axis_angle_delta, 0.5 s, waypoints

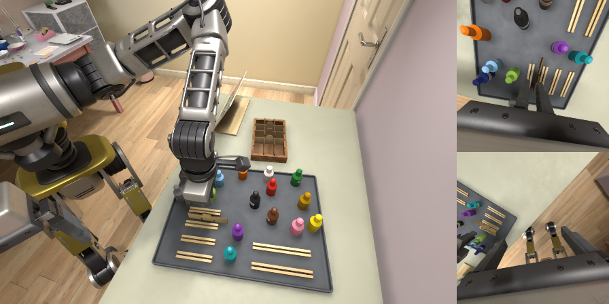R 403 15 267, 0 0 -100, 0 -100 0, 110. L 385 284 103, -1 1 -100, 67 -75 -2, 14. Base. Camera 623 184 560, -54 38 -75, 62 79 -4

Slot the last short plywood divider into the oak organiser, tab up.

right position: 0.0 0.0 0.0
left position: 0.5 -1.5 -2.6; rotation: -0.90 -0.40 0.18 0.6
base: 0.0 0.0 0.0
